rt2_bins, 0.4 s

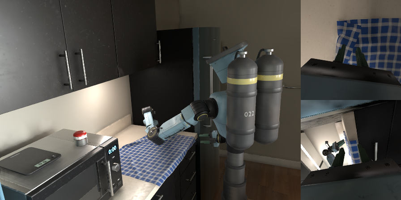R 326 56 912, 70 69 -16, -11 -13 -99, 40. L 519 367 948, 22 -26 -94, -85 -53 -5, 32. Camera -1141 861 1678, 93 -27 -26, -30 -95 -7

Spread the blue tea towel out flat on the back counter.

0 128 128 128 128 128 128 161 137 99 127 125 132 120 182
